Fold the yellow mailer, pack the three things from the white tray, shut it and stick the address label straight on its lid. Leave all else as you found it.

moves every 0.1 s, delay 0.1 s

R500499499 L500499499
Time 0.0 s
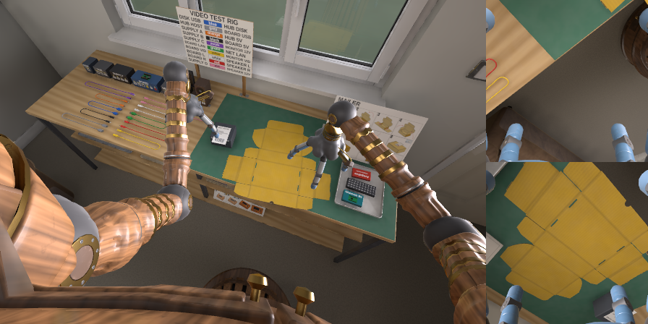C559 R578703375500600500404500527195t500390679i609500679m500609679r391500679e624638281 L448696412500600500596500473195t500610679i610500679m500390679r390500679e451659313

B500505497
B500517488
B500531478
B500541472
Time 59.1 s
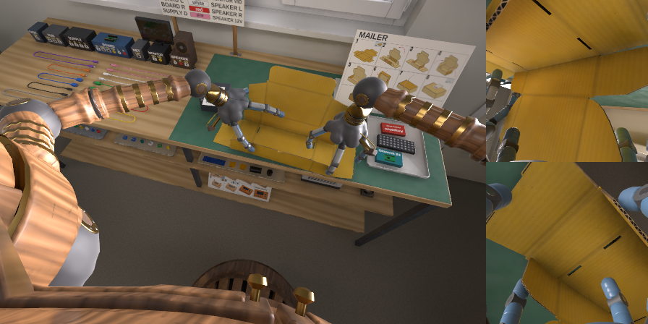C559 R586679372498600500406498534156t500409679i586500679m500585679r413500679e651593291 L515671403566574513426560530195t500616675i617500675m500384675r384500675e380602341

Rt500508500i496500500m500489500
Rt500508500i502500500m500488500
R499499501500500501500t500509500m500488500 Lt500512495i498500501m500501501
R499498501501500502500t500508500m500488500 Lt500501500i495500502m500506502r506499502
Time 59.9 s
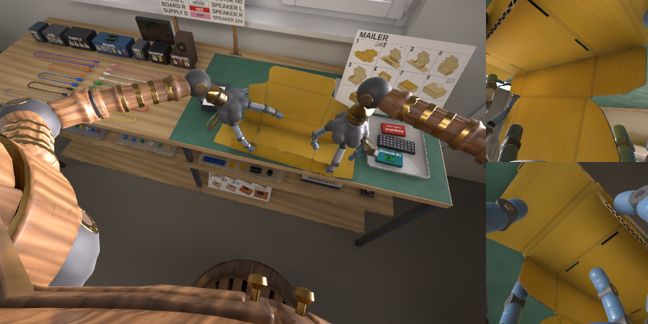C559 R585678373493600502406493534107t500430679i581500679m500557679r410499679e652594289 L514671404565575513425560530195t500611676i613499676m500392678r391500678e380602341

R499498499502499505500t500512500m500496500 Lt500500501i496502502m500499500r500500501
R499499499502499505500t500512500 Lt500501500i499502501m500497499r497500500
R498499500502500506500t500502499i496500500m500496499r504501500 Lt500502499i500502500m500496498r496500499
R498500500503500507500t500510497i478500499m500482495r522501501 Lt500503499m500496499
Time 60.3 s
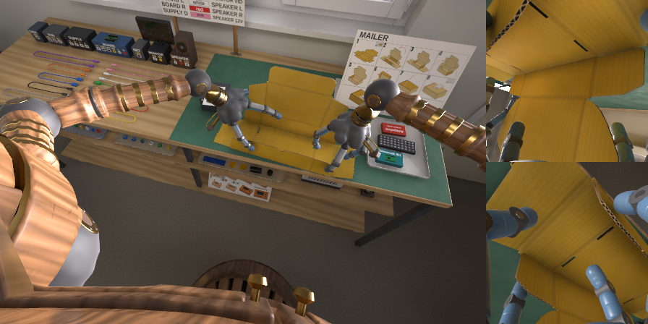C559 R584677373486599505407485533087t500444679i581500679m500551679r410499679e654597284 L514672404565575513425559530195t500610678i611499678m500394680r393500679e380601342

R498500500503500508500t500519493i463500495m500467487r539501498 Li500501500r498499499
R498499500503500508500t500527490i455500490m500461481r548500494e503509488
R498499500503500508500t500519492i466500491m500473486 Lm500499500r499499500
R498499500503500508500t500519495i472500491m500479493r529500491 Li500501500
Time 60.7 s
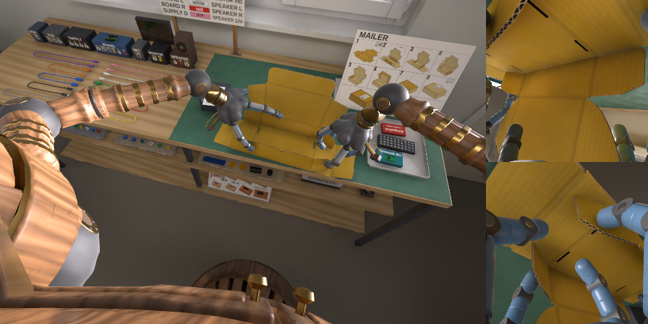C559 R583677373475596509409473532040t500463673i552500676m500522669r441500678e655601278 L514671404565575513425559530195t500610677i612499677m500390679r389501678e380601341

R497500501503500509500t500481509i511500507m500537516r497501503
R497500501503500509500t500477510i520501510r490501506 Lm500499499r500499500
R497500501502500506500i525501511r484501508 Lt500503500
R499500500501500503500i517502505r490501504
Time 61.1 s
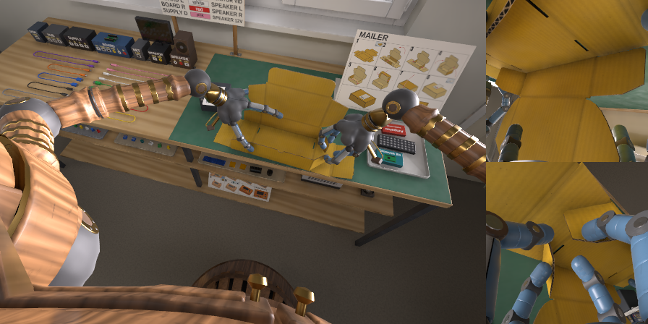C559 R581677374463592513413460530055t500459677i544499677m500533676r455499677e656607272 L514671404565575513425559530195t500611677i615500676m500389678r388501678e380601342

hold
Ri503502500r497502501 Lt500503499
Ri499501499r499502500
R498500500500500502500i496501498r501502499
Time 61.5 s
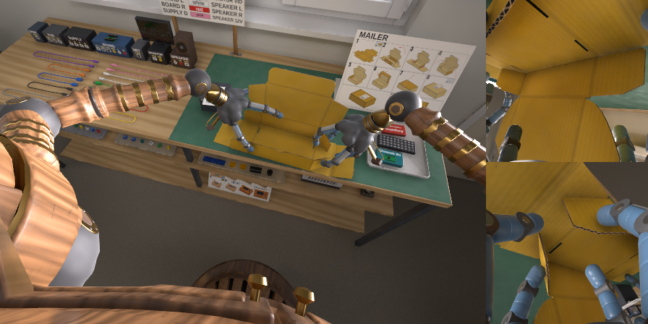C559 R581677374460591514414458530079t500450679i560500682m500549679r446499681e656608271 L514671404565575513425559530195t500611678i615500676m500389678r388500677e380601342

R496501500502500508500i494501498r502502499
R494501502505500513500i493501498r503502499
R493501503506501516500i493501498r503502499e493527478
R490501503506501517500i494502498r504502498e489529480
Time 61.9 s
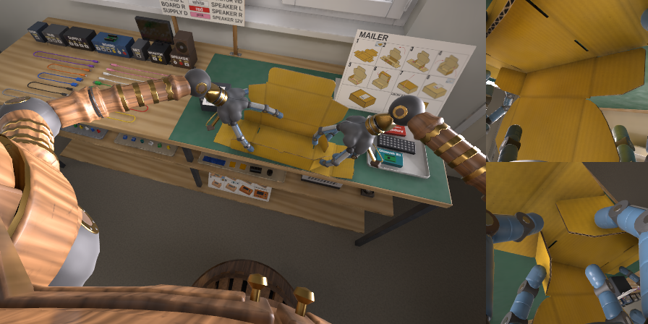C559 R579677374451585517419448528079t500450679i556499680m500549679r446500680e655614267 L514671404565575513425559530195t500611677i615500676m500389678r388500677e380601342

R488501503506500516500i494503499e486529484
R486502504505501514500i495505499r503502499e485527488
R486501505504505510500i496505500e488522489
R487500504503508507500
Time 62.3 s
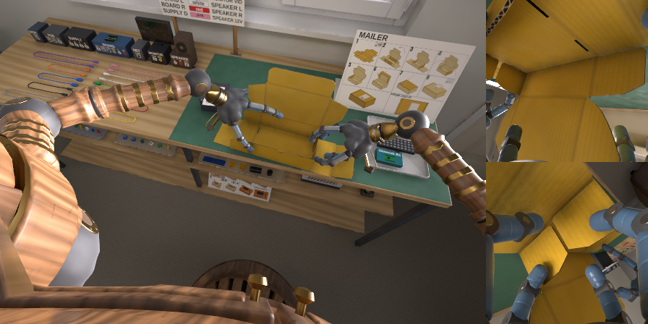C559 R574677376433570524434429524080t500450679i550498679m500549679r450500678e650625259 L514671404565575513425559530195t500611677i615500676m500389678r387500677e380601342

R488499504503509506500i499503500
R488499504503510506500
R487500503502510505500i503504500
R488500503502510503500i504503501r499502501
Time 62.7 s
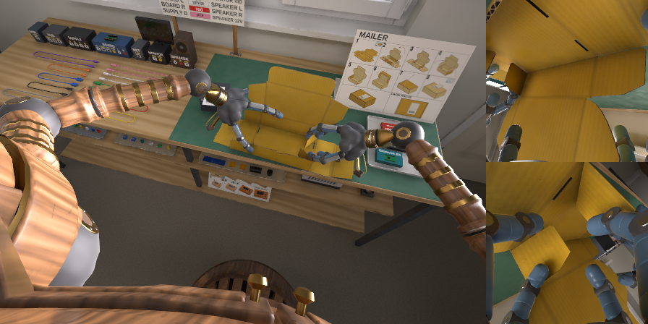C559 R570677379430562536445422528080t500450679i545500678m500549679r452500678e645633253 L514671404565575513425559530195t500611677i618500675m500389678r387500677e380601342

R489499503502509503500i505502501r498502501
R491499503502509503500i506500501
R494500505501507501500i505499501
R495501506501505500500i504499501
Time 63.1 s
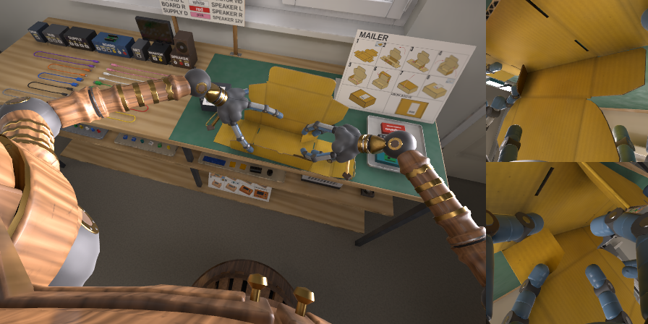C559 R566676381433557547453418533080t500450679i548503678m500549679r452500679e642639248 L514671404565575513425559530195t500611677i618500675m500389678r387500677e380601342

Ri503498501r498502500e500499503
Rr497501500
Ri502497500
Ri501497500r497501501
